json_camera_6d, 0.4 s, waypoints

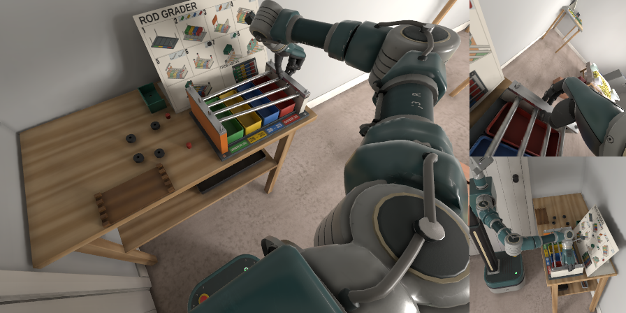R 172 -286 714, 6 56 83, 84 -47 26, 17, tips 15 32 124, 24 64 125, 7 63 125, -10 43 56, -22 42 51. Base. Head -32 59. Camera 560, 0 -52 -86
{"arm": {"position": [0.172, -0.286, 0.714], "rotation": [-0.539, -0.682, 0.495, 0.840, -0.475, 0.262], "gripper": 0.017, "thumb": [0.015, 0.032, 0.124], "index": [0.024, 0.064, 0.125], "middle": [0.007, 0.063, 0.125], "ring": [-0.010, 0.043, 0.056], "little": [-0.022, 0.042, 0.051]}, "base": [0.000, 0.000, 0.000], "head": [-0.559, 1.022]}

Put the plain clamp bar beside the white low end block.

{"arm": {"position": [0.174, -0.287, 0.716], "rotation": [-0.549, -0.683, 0.482, 0.834, -0.481, 0.270], "gripper": 0.003, "thumb": [0.016, 0.044, 0.120], "index": [0.023, 0.057, 0.123], "middle": [0.006, 0.055, 0.122], "ring": [-0.010, 0.043, 0.056], "little": [-0.021, 0.042, 0.051]}, "base": [0.000, 0.000, 0.001], "head": [-0.559, 1.022]}
